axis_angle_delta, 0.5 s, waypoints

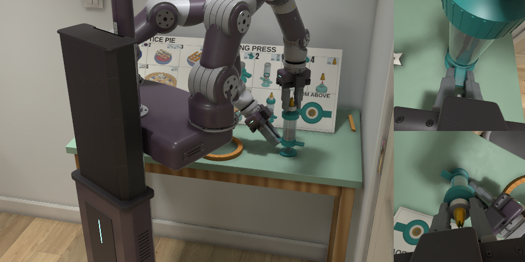R 452 -166 977, 0 0 -100, -90 44 0, 32. L 435 -125 841, 25 -62 -74, -93 -38 0, 17. Base. Camera -810 -999 1679, 62 63 -47, 70 -71 -2

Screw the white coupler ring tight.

right position: 0.0 0.1 0.1; rotation: -0.01 0.02 -1.00 28.9; gripper: 4.2
left position: 0.0 0.0 0.0; rotation: 0.31 -0.37 0.88 0.6; gripper: 0.0
base: 0.0 0.0 0.0
